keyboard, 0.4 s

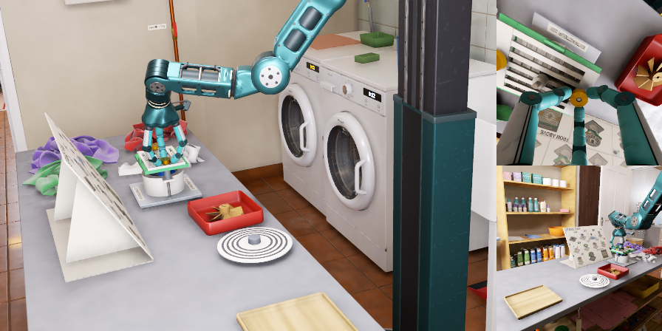R -256 570 1637, 0 100 0, 30 0 -96, 29, tips 0 -23 152, 19 11 151, -21 12 152. Base. Camera 1514, -2 35 94, 100 7 0

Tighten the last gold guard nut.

> q45 x3 thumb 0 2 0 index -2 -1 -1 middle 4 -2 -1
